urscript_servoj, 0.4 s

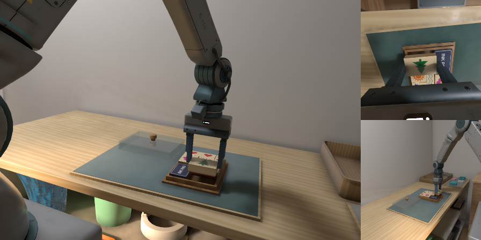R joints 20 31 -5 111 4 37 -30, 494 -191 80, 0 0 -100, -5 100 0, 70. Torso joints 503. Base. Camera -89 -327 341, 91 33 -26, 36 -93 7
servoj([0.3473, 0.5495, -0.0835, 1.9392, 0.0682, 0.6504, -0.5264])
rq_move(93)
set_torso([0.503])
set_base([0.000, 0.000, 0.0000])

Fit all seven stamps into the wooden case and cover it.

servoj([0.3497, 0.5539, -0.0816, 1.9404, 0.0706, 0.6448, -0.5300])
rq_move(116)
